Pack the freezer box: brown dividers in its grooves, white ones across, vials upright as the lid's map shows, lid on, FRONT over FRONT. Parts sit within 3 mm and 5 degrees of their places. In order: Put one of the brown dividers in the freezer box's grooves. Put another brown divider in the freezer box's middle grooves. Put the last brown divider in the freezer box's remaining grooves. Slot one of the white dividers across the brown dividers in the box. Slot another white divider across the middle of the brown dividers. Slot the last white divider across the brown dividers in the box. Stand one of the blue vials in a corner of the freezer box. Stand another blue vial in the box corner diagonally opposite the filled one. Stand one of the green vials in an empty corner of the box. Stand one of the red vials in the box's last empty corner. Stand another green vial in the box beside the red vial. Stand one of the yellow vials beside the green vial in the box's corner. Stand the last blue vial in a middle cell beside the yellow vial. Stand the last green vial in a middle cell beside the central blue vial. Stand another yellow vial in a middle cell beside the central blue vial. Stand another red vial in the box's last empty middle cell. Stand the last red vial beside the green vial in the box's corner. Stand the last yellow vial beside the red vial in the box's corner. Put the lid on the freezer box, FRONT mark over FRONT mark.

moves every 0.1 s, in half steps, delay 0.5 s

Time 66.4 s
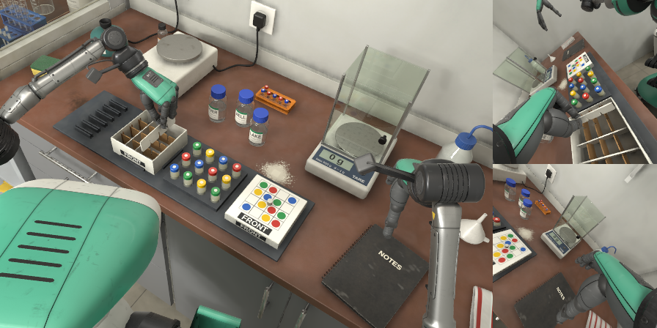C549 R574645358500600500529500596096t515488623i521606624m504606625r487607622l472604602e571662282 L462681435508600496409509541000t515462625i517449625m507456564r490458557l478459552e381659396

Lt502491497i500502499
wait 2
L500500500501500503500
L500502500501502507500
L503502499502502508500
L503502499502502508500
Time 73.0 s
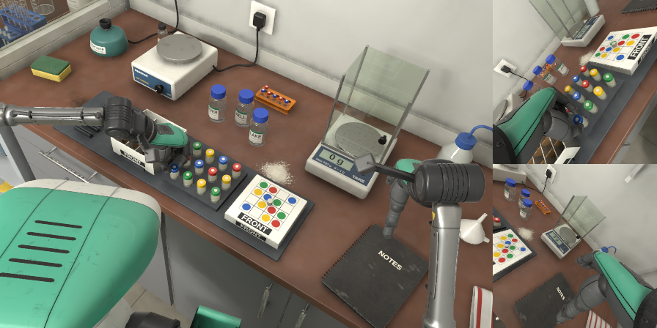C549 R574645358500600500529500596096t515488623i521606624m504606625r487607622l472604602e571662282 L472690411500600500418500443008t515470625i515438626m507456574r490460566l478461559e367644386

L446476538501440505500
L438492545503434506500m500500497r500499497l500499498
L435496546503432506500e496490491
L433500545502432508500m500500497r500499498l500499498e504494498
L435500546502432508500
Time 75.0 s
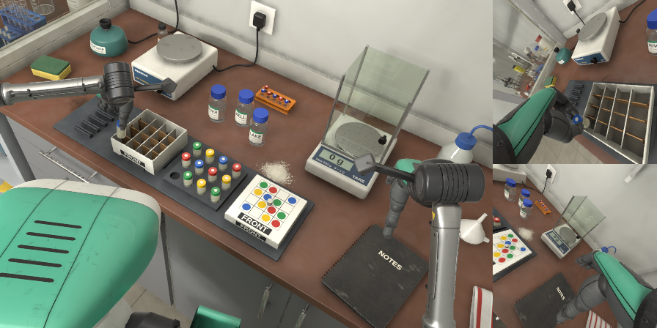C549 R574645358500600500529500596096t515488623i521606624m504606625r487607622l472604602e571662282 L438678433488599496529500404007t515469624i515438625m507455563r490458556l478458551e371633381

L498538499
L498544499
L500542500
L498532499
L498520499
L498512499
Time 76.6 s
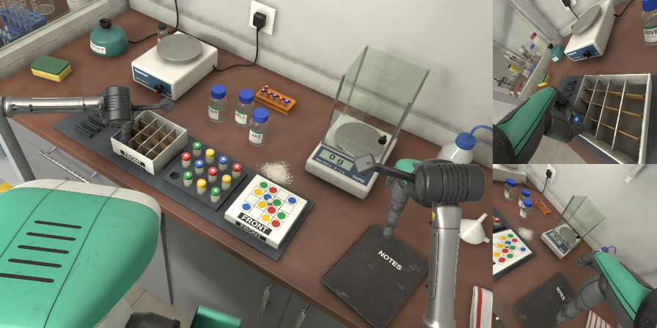C549 R574645358500600500529500596096t515488623i521606624m504606625r487607622l472604602e571662282 L438690433490600499528502404007t516469624i515438625m507455563r490457556l478458551e368638383

L500500500500502500500t500502500
L502498501500504500500t500502500
L503494502500504500500t500503500i500497500
L503486502i499497500e501490494
L505478499501504498500t499500500
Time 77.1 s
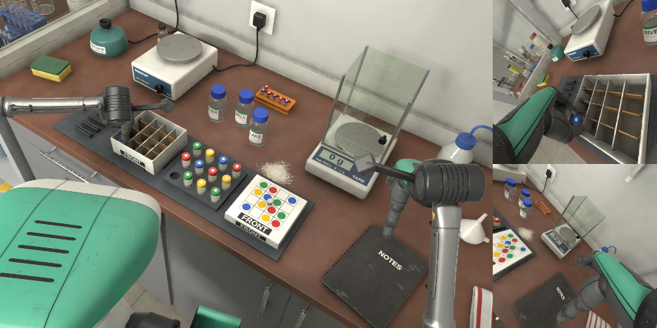C549 R574645358500600500529500596096t515488623i521606624m504606625r487607622l472604602e571662282 L438690433491600499528502404010t515471624i515437625m507455563r490458556l478458551e368638383

L524472491499518497500t500499500i500499500m500500501l500500501
L545474482498536496500i500501500m500501505r500501502l500501501
L569484472498554496500m500502507r500501506l501502505
L585494468498566496500m500502505r500501505l501503505e509504508
L593500466498574496500m499502504l501501505e515506511
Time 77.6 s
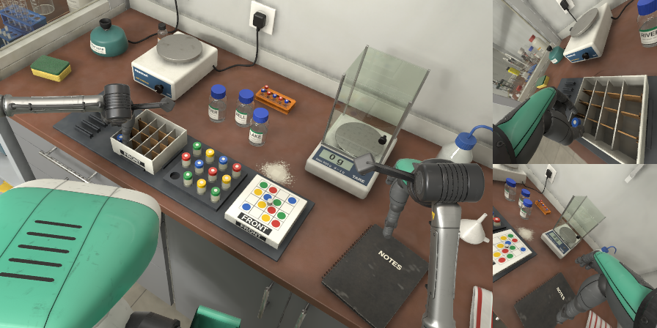C549 R574645358500600500529500596096t515488623i521606624m504606625r487607622l472604602e571662282 L439688433490600499525502403015t515474624i515433625m507455563r490458556l478458551e368637383

L596500465497576494500m499500502r500500502l500500504e518508513
L594500464497574494500m500500502r500500502
L594500464497574494500m500500502r500500502
L591504466497576494500m500500502r500500502l501500501
L584510470497572494500m500499502r500500502
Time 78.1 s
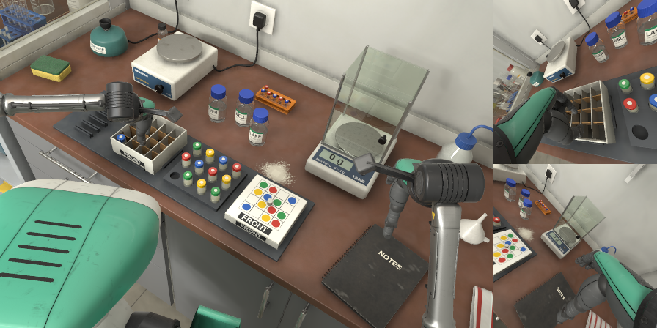C549 R574645358500600500529500596096t515488623i521606624m504606625r487607622l472604602e571662282 L455684427493600501483500401012t515473624i515433625m507457570r490459561l478461556e369637383

L558518480496548495500
L532526488498522496500r500500501e519514511
L512526495
L504520498
L498512499500500500500
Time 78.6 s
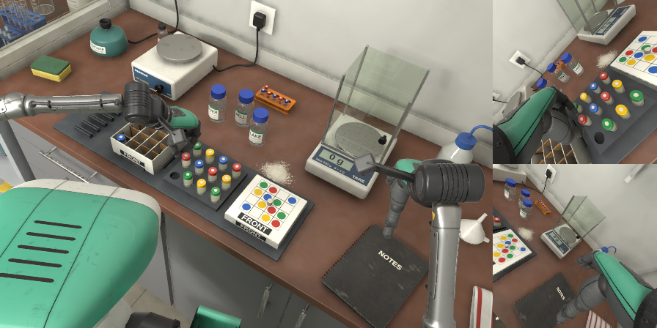C549 R574645358500600500529500596096t515488623i521606624m504606625r487607622l472604602e571662282 L479685419498600501425499433012t515473624i515433625m506458573r490459564l479461559e376641388

hold
hold
L500500500
hold
hold
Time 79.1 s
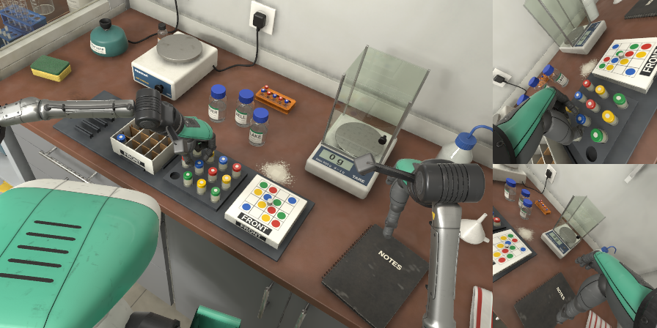C549 R574645358500600500529500596096t515488623i521606624m504606625r487607622l472604602e571662282 L486690416500600500416500446012t515473624i515433625m507457574r490459566l479461559e381645391

L500498500500498500500t500495500i500505500
hold
L498498499500496500500i500505500
L498498499500496500500
L500494500t501496499i501504499
L500486500t501495498i501505498m500500497r500500497l500500498
L500470500
L497454501500496500500t500494499i500506499m500500497r500500497l500500497
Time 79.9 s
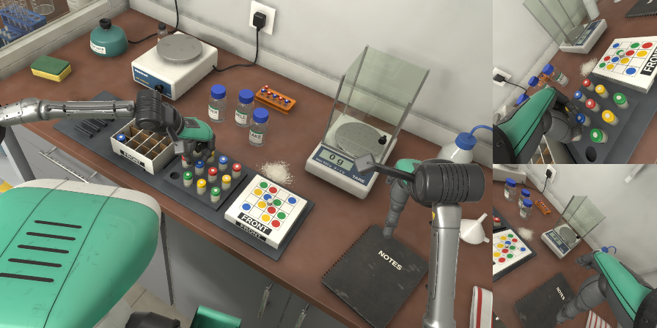C549 R574645358500600500529500596096t515488623i521606624m504606625r487607622l472604602e571662282 L485690416500600500417500445007t515469624i515437626m507457574r490459566l479461559e381645391

L492440507499480497500m500500497r500500497e502470485
L484436516499462495500i501506499m500500497l501499498
L472452533497444494500m500500497r500499498l501499498
L461472549497434494500t500493498m500499498r500499498l500499498
L453490558497430494500m500499498e496478486
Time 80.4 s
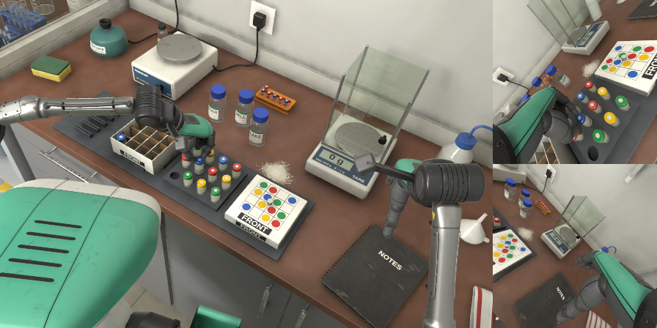C549 R574645358500600500529500596096t515488623i521606624m504606625r487607622l472604602e571662282 L485685417500600500418500443006t515469624i515438625m507457571r490460563l479461557e381644391

L452496560497430494500t501492498i501508498m500499498r500499498l500499498e500480488
L453498558498428492500t501491498i501509497m500499498e506482490
L456502553499430493500t501490497i501510496m500500497r500499498l500499498
L465508542499438495500t501489497i502511496
L476510530498448496500m500500498r499499498
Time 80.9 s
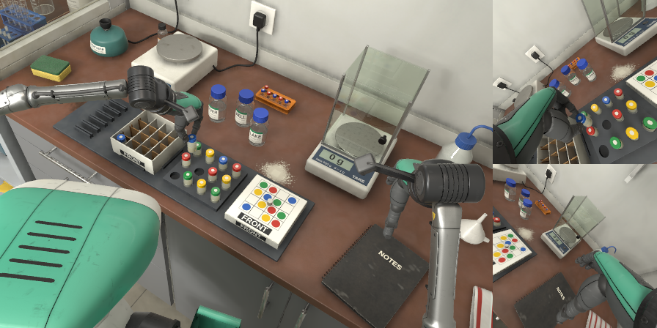C549 R574645358500600500529500596096t515488623i521606624m504606625r487607622l472604602e571662282 L479675424505600498449501414006t515468624i516438626m507456567r490459560l479459554e380637387

L487510515499468497500l500500499
L494510506
hold
L500504500
hold
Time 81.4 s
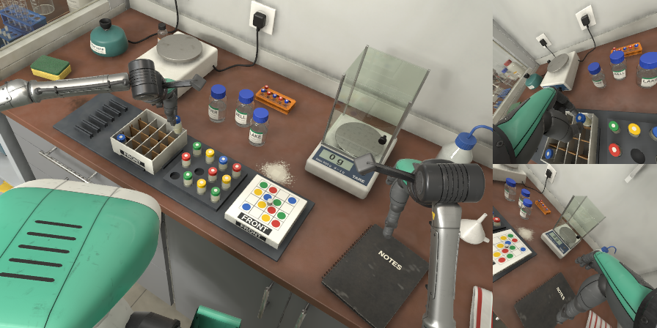C549 R574645358500600500529500596096t515488623i521606624m504606625r487607622l472604602e571662282 L468676438512599501510500401006t515468624i516439625m507455563r490457557l478458552e383634385

hold
hold
hold
hold
L496510500501500498500
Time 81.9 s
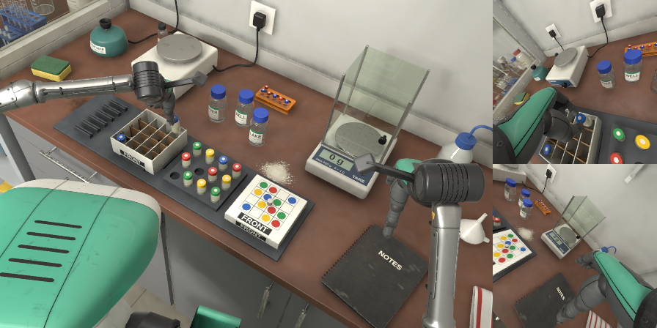C549 R574645358500600500529500596096t515488623i521606624m504606625r487607622l472604602e571662282 L467678439513599502515500401006t515468624i516439625m507455563r489457556l478458551e383634386

L493524501500500496500
L495538501e489508503
L499544502
L500540500
L501530498
L500518500
L500512500
hold
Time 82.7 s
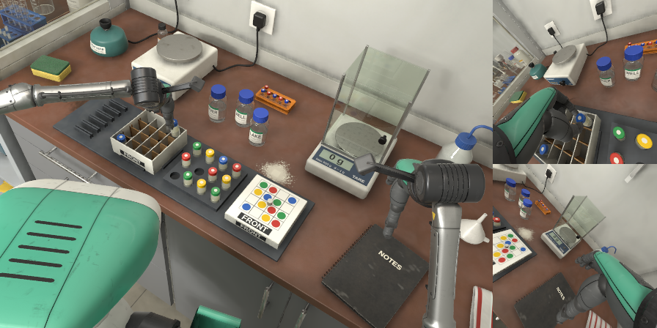C549 R574645358500600500529500596096t515488623i521606624m504606625r487607622l472604602e571662282 L466682439514599502515500401006t515468624i516439625m507455563r489457556l478458551e382636386

hold
L500500500
hold
hold
hold
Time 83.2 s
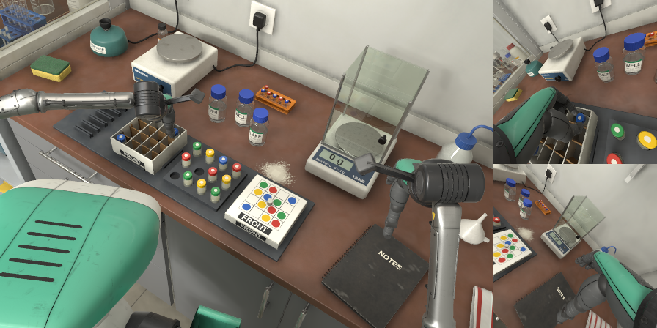C549 R574645358500600500529500596096t515488623i521606624m504606625r487607622l472604602e571662282 L467690439514599502515500401006t515468624i516439625m507455563r489457556l478458551e381638387

L500500500500502500500t501494499i501505499
Lt501500500i500501500
Lt500501500i500499500
L498502499t500502500i500499500
Lt500502500i500498500
L500500500500502500500t500503500i500497500
L498496499m500501504r500501504l501502502
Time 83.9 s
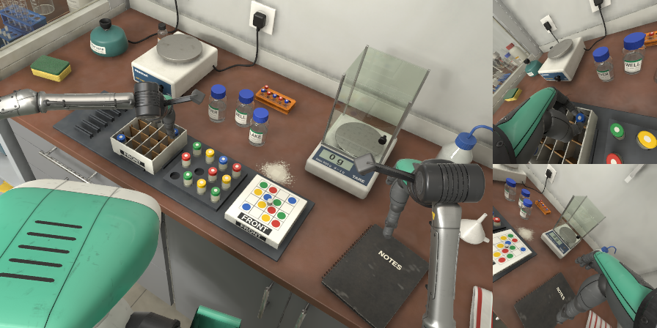C549 R574645358500600500529500596096t515488623i521606624m504606625r487607622l472604602e571662282 L467690440514599502515500401006t515468624i516439625m507455563r489457556l478458551e381638388

L494494499500504500500m500501506l500501503
L496490500m499500506
L498486499500504500500m499500506r501502504l501501505
L505478496501516503500i499500500m500500505l501501504
L511474493502532504500m500501503r500502504l500500503
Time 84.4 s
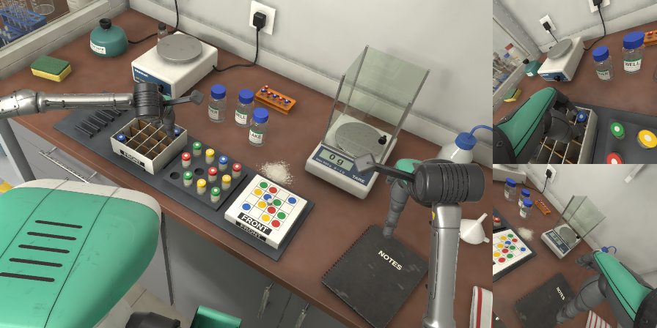C549 R574645358500600500529500596096t515488623i521606624m504606625r487607622l472604602e571662282 L467690440514599502514500401011t515472625i516436625m507455563r489457556l478458551e381638388

L526478487503548506500m500500502r500500502l500500502e491502500
L536488481503560506500r500500502e496504502
L545494477502566508500e501512507
L546500476502566508500m500500501r500500502e504516509
L546504476503566506500l501500501e507518511
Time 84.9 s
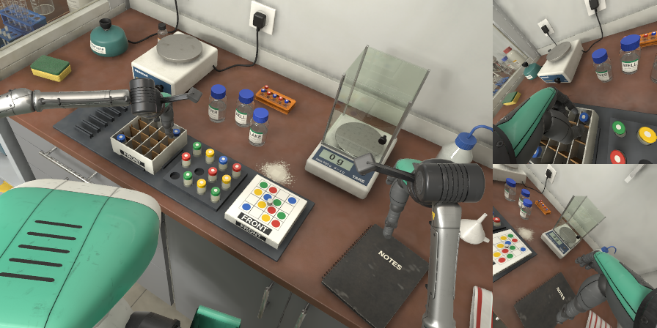C549 R574645358500600500529500596096t515488623i521606624m504606625r487607622l472604602e571662282 L466687439514599501508500400012t515472625i516434625m506456572r490460562l479460557e379638387

L543504476505566507500
L538510478505568507500
L531520481503564506500
L518524492502542504500
L506522497501520503500
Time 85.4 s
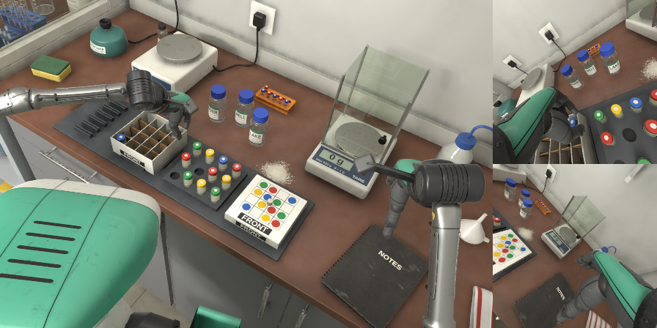C549 R574645358500600500529500596096t515488623i521606624m504606625r487607622l472604602e571662282 L475684434507600498457501410012t515473625i515434626m506457574r490460565l478460559e379640388

L499514497
L498508499
hold
L500504500
hold
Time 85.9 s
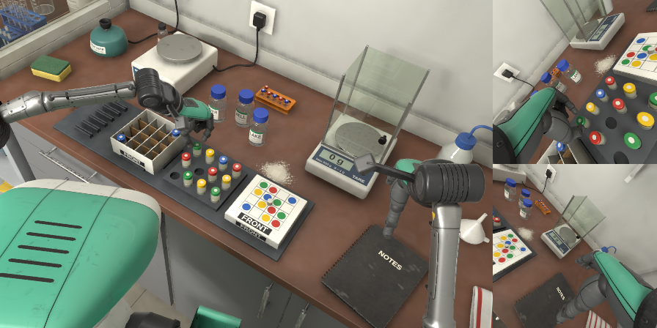C549 R574645358500600500529500596096t515488623i521606624m504606625r487607622l472604602e571662282 L484688430500600500417500444012t515473625i515434626m506457574r490460566l479461560e382647392

hold
hold
L498500499500502500500t500496500i500503500
L498500499500504500500t500494500i501506500
L499500497500504500500
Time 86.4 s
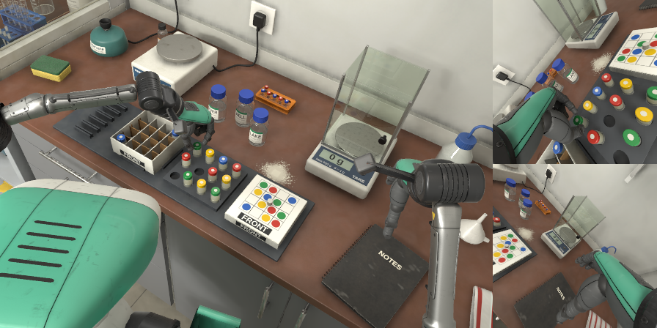C549 R574645358500600500529500596096t515488623i521606624m504606625r487607622l472604602e571662282 L484690430500600500416500446012t515473625i515434626m506457574r490460566l479461560e382648393

L498498499500504500500
L498490499t500495498i500505498r500500499l500500499
L498478499t501491497i501509497m500500497r500500497l500500497e499488495
L500452500t501489496i502511496e507478492
L494432503m500500497r500500497l500500497e501476489
L467432518503508502500m500500497r500500497
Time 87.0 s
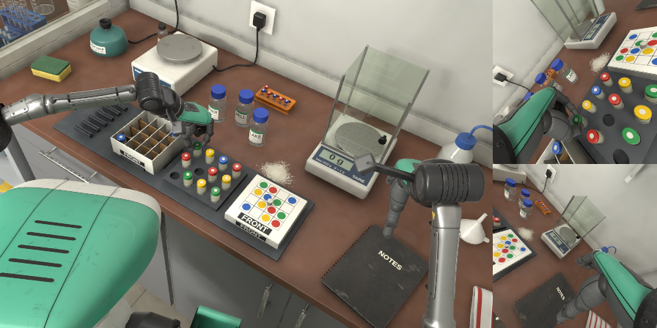C549 R574645358500600500529500596096t515488623i521606624m504606625r487607622l472604602e571662282 L484691429500600500414500448007t515469625i516437626m506457574r490460566l479461560e382649393

L438444536506514501500t501489497i501510497m500500497r500500497l501499498
L415468553508518502500m500500497r500500497l501499498
L405488558507518504500i501511497m500500497r500500497l500499498e452518496
L404500560507520504500m500500497l500500498e451520493
L408502556507520504500t501489497m500500497r500499498l500500498
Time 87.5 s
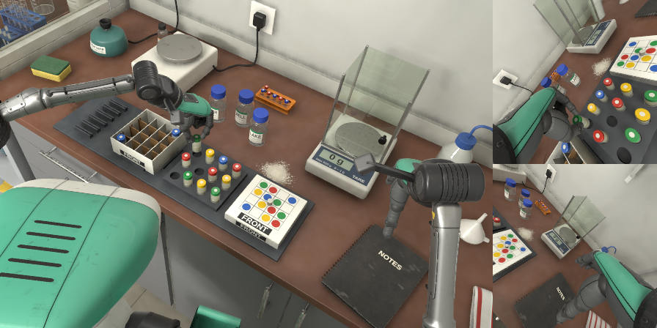C549 R574645358500600500529500596096t515488623i521606624m504606625r487607622l472604602e571662282 L483682430500600500414500449005t515468624i516439625m506457571r490460563l479460557e383645392

L427506544507518504500
L450508531508514502500m500499498r499499498l500499498
L471510518505508503500
L486512508
Lm500499499r500498499
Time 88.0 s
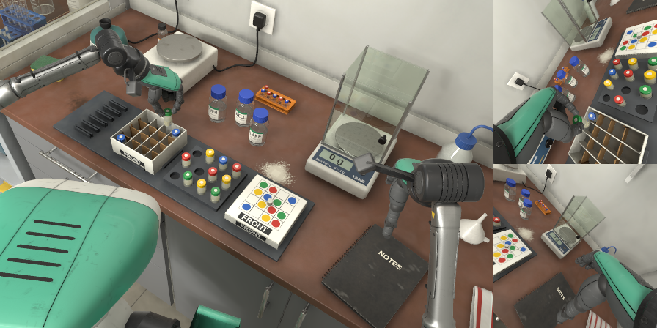C549 R574645358500600500529500596096t515488623i521606624m504606625r487607622l472604602e571662282 L462674443498600507407501462005t516468624i516438625m507456567r491460559l479459553e372648390

L500504500
L500500500
hold
hold
hold
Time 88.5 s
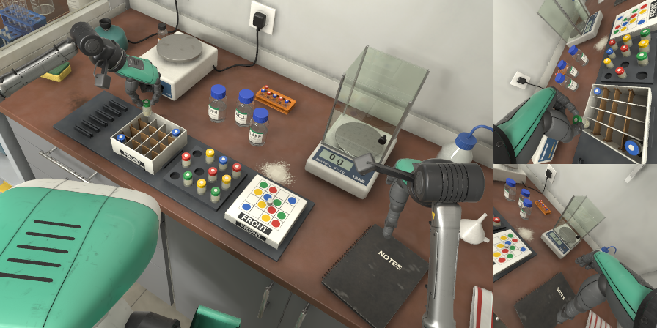C549 R574645358500600500529500596096t515488623i521606624m504606625r487607622l472604602e571662282 L450677450496599512404500472006t516468624i516439625m507455564r490459556l478458551e366653390

hold
L499510497499500497500
L499524497500500496500
L498538499500500496500
L500544500e488514500
L499542502e491512500
L499530502e492508498
L499518502
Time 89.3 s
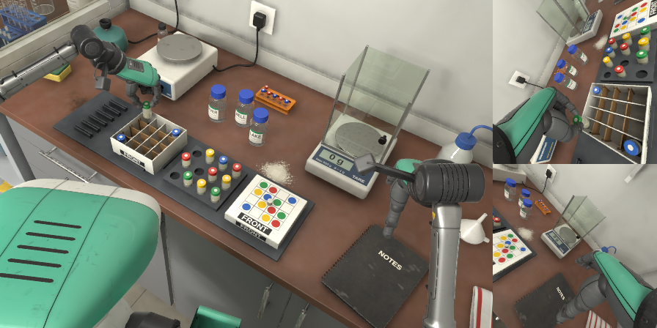C549 R574645358500600500529500596096t515488623i521606624m504606625r487607622l472604602e571662282 L450679450497599511404501472006t516468624i516439625m507454563r490458556l478458551e366653390

L498510499
hold
L500502500
hold
hold
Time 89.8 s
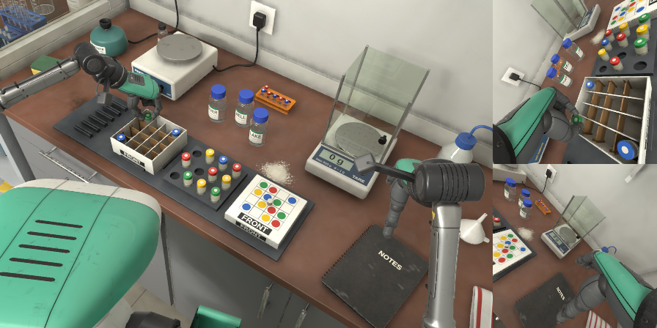C549 R574645358500600500529500596096t515488623i521606624m504606625r487607622l472604602e571662282 L450689451499599512404502472006t516468624i516439625m507454563r490458556l478458551e363657389

L500500500500498500500t501491498i501508498
Lt500497499i500503499
Lt500501500i500499500
Lt500502500i500499500
Lt500502500i500498500
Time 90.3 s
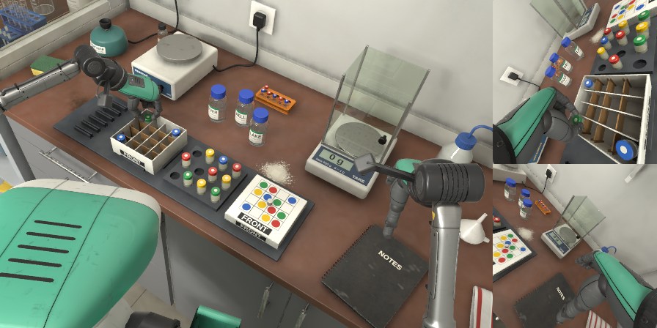C549 R574645358500600500529500596096t515488623i521606624m504606625r487607622l472604602e571662282 L450690451499599512404502472006t516468624i516439625m507454563r490458556l478458551e362658389

L499500497500498500500t500502500i500498500
L500498496t500502500i500498500
L500492496500496500500i500498500m500500502r500501501l500501501
L502484497m500499504r500503503l501503503
L503478495500498500500t500501500m500501505r500501506l500501504
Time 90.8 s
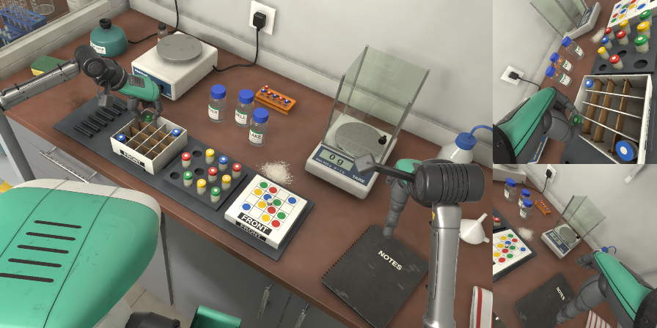C549 R574645358500600500529500596096t515488623i521606624m504606625r487607622l472604602e571662282 L450690451499599512404502471009t515470624i515437626m507454563r490458556l478458551e362657389

L518474480498494499500m500502507r500501504l500501503
L534476464496490500500r500500503l500500505
L552486445494486499500m500501504r500500502
L562494432492484498500r500500502l501500504e519472499
L567498427492482498500m499500502r500500502
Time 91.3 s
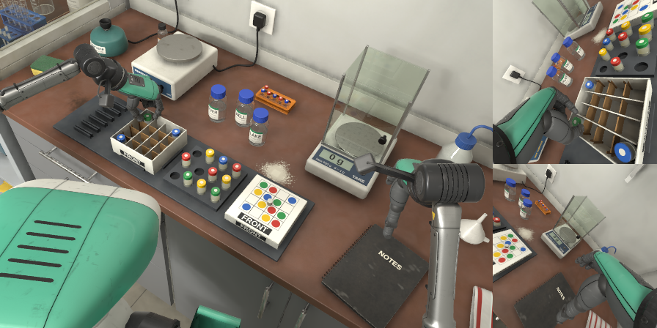C549 R574645358500600500529500596096t515488623i521606624m504606625r487607622l472604602e571662282 L450688450498599512405502469013t515472624i515434626m507454566r490460558l479461553e362657389

L567498427492482498500r500500502
L566504429492482498500r500500502
L560508435492482498500m500500501r500500502
L542520455494488499500
L523526476497492498500
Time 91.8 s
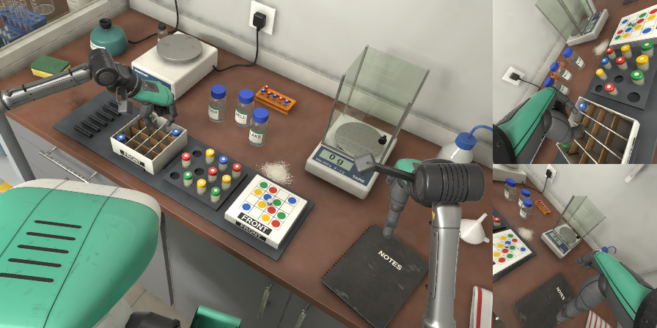C549 R574645358500600500529500596096t515488623i521606624m504606625r487607622l472604602e571662282 L462684437499600506409501459012t515472624i515434626m507457573r490460563l479461559e365652389

L507526492e500500500
L501518498
L500508500
L500504500
hold
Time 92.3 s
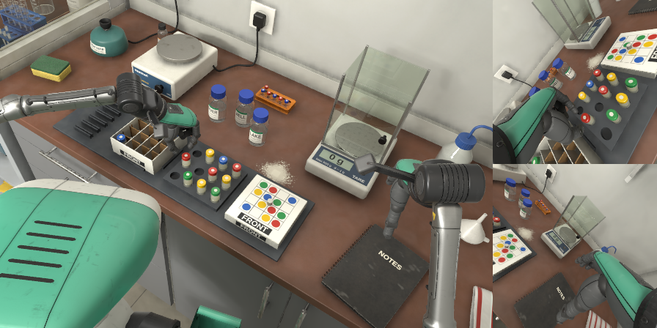C549 R574645358500600500529500596096t515488623i521606624m504606625r487607622l472604602e571662282 L476687422499600500415500447012t515472624i515434626m506457574r490460566l479461560e373647390

hold
hold
L500500500500502500500t500496500i500506500
L500500500500504500500
L500500500500504500500t500496500i500506500
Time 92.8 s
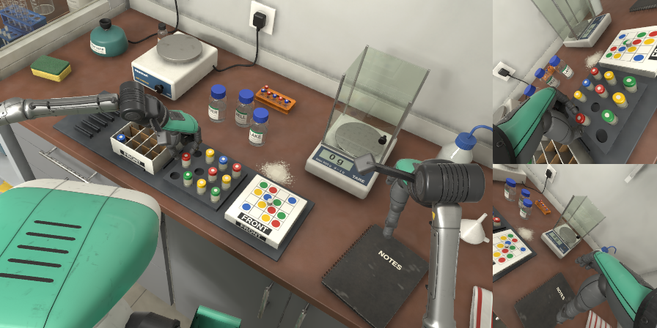C549 R574645358500600500529500596096t515488623i521606624m504606625r487607622l472604602e571662282 L477690422500600500416500446012t515472624i515434626m506457574r490460566l479461560e373648390

L500498500500504500500t500500499i500502499
L500492500t500496499i501506498m500500499r500500499l500500499
L500482500t500492498i501509497m500500497r500500497l500500497
L501462498500502500500t501491498
L497442498498508499500m500500497r500500497l501500497
L475434500494518499500t501491498m500500497r500500497l501499498
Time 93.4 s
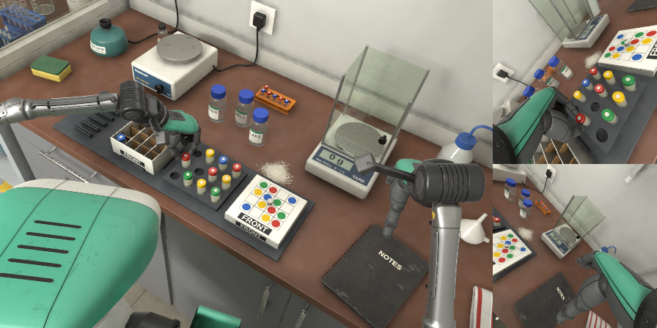C549 R574645358500600500529500596096t515488623i521606624m504606625r487607622l472604602e571662282 L477691422500600500415500448007t515470624i515438626m506457574r490460566l479461560e373648391

L451438502490530497500i501508498m500500497r500500497l501499498
L426460504489536496500t501490497m500500497r500500497l500500498e455518490
L415486507489536496500t501490497i502510497m500500497r500500497l500500498
L428502505490532497500t501489497i502511496m500500497l500500498
L450508504492526498500t501490497m500500497r499499498l500499498
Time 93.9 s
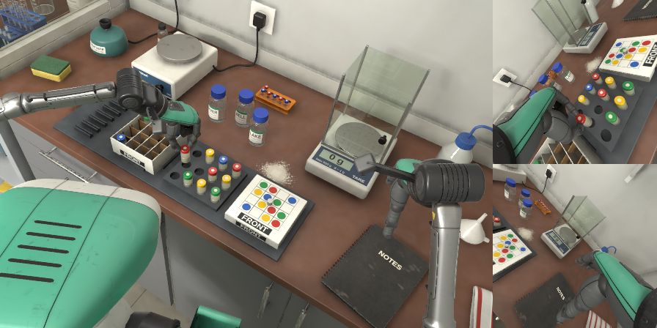C549 R574645358500600500529500596096t515488623i521606624m504606625r487607622l472604602e571662282 L475680422501600498411500454006t515469624i516440625m506456570r490460562l479460556e373647390

L472512500494516499500m500500497
L488512500496508500500l500499499
L496508500m500499498r500499499l500499499
L499504502
hold
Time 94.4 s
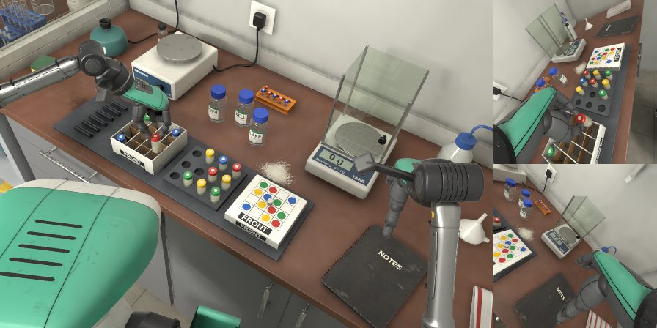C549 R574645358500600500529500596096t515488623i521606624m504606625r487607622l472604602e571662282 L458676422502599490402500481006t515469624i516440625m506456566r490460558l479460553e362654388

Lr500498499
hold
hold
hold
L502510501
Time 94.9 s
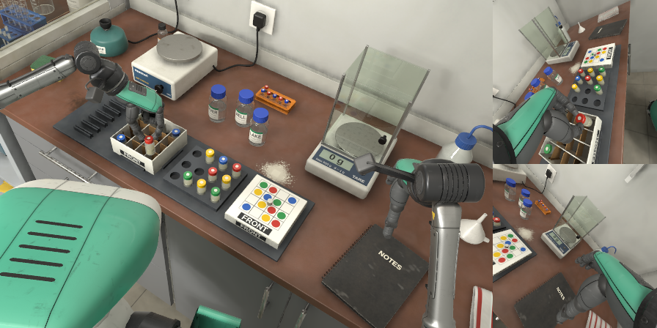C549 R574645358500600500529500596096t515488623i521606624m504606625r487607622l472604602e571662282 L456678423502599488401500484006t515469624i516440625m506455563r490459557l478458551e362655388

L502524504497500501500
L501538503
L500544500
L501540498e490508497
L499532497
L499518497
L498514499
hold
